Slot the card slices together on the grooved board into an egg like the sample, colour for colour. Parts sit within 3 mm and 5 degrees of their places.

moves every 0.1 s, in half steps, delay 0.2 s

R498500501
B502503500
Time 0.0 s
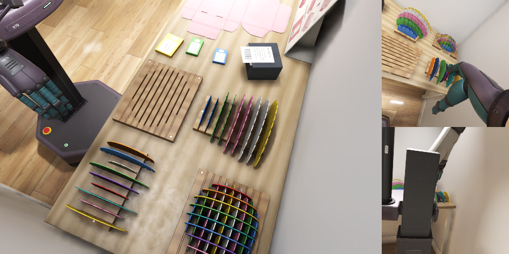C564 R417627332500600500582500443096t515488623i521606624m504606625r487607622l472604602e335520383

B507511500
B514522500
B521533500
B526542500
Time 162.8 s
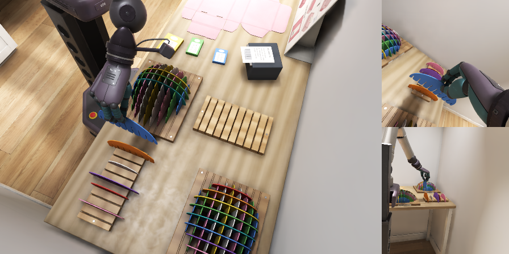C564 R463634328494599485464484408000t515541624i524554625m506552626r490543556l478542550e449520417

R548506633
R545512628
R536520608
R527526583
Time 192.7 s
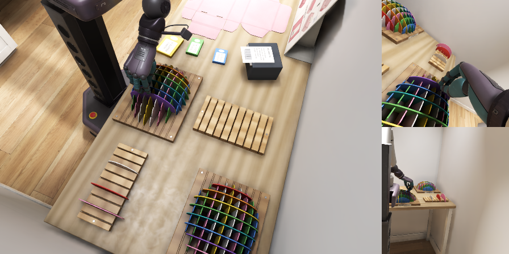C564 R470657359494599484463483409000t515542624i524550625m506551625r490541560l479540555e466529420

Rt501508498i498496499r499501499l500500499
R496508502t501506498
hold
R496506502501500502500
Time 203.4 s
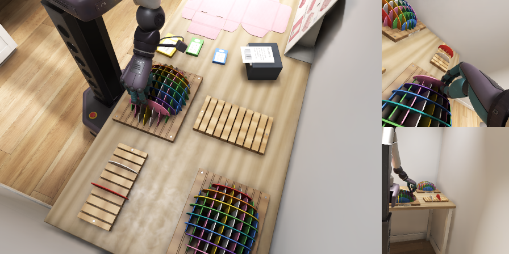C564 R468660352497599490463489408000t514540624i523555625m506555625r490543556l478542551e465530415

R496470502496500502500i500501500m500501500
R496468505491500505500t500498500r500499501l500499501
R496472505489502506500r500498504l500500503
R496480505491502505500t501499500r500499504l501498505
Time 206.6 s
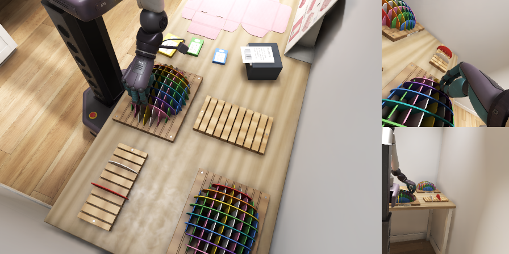C564 R468661352493598484464483408000t515543624i524552625m506551625r490541560l479540554e467531416

R460442381t500493501r500499503l500500503
R455460367r500500502l500500502
R453476359r500500502
R452488358r500501502
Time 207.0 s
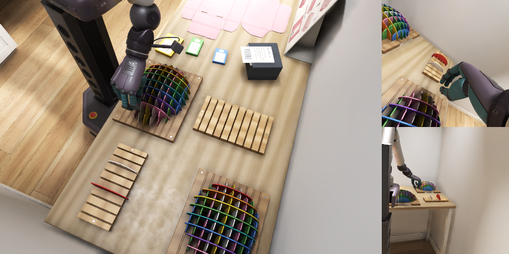C564 R463650337494599484464483408007t515536624i524558625m507558625r490539564l479540558e458527412

R450498359
R451510360e489550417
R452524362
R456542369
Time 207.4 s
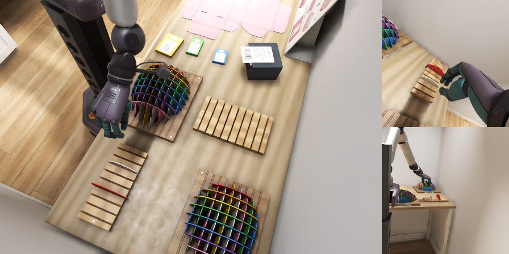C564 R455648314493599485464483408008t515535624i524558625m507558625r490540566l478539559e455533399

R463566386
R470586407
R481590440
R489582467
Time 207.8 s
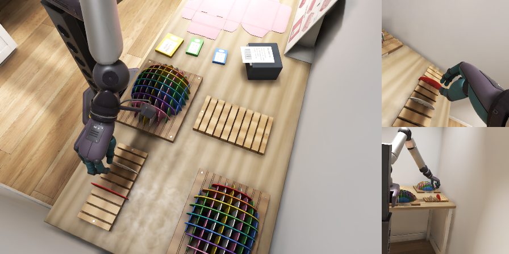C564 R449655293493599485464483408008t515535624i524558625m507558625r490540566l478539559e453545384

R494564485
R496548493e532548487
R498528496e524532494
R500512500498500501500e515518499
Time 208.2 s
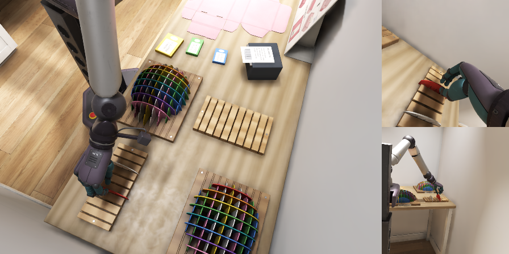C564 R446669286494599484464483408008t515535624i524558625m507558625r490540566l478539559e456556378

hold
hold
hold
hold
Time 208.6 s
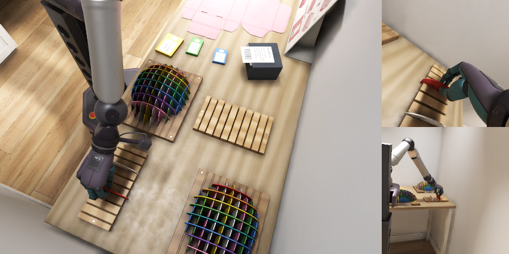C564 R446671286493598484464482409008t515535624i524558625m507558625r490540566l478539559e458558378

hold
hold
R500498504
hold
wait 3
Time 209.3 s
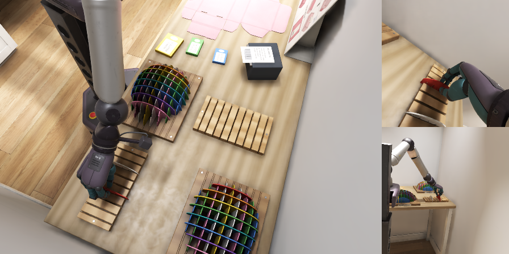C564 R447671286493598484464482409008t515535624i524558625m507558625r490540566l478539559e459558378

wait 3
Rt500505500i500496500m500495500
hold
Rt500505500i500495500m500495500
Rt500505500i500495500m500495500
Rt500501500i500498500m499499500
Rt500507497i499498498m499497498r500500499
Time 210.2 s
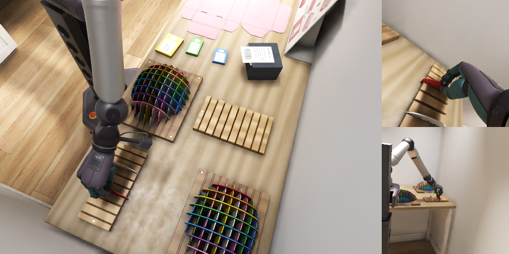C564 R447671286493598484464482409000t515539625i524554625m507554626r490540566l478539559e459558378

Rt501513495i498496498m499495497r500500497l500500497
Rt502516493i498494497m499493496l501500497
R498498501r500500497
Rm500492496r500500497l501501498
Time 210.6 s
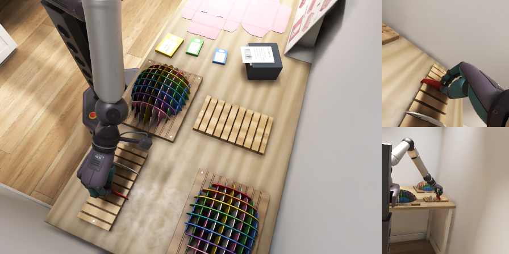C564 R447671286493598484464482409000t515541624i523554625m506553625r490540565l478540558e459558378

R498492501t501514495m500492496l501500498
R499464503r500500497l500500498
R501430506r500500497l500500498
R506398524
